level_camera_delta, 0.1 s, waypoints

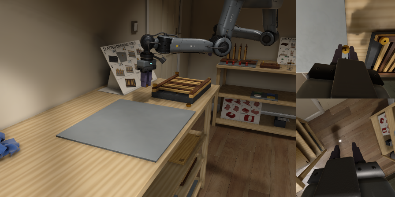R 498 325 2041, -11 94 33, 67 -18 73, 40. L -10 357 1266, -4 100 -1, 65 3 76, 24. Base. Camera 469, 0 32 95, 100 0 0

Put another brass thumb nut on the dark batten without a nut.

R500500499 L536504532500500495476 B500501500
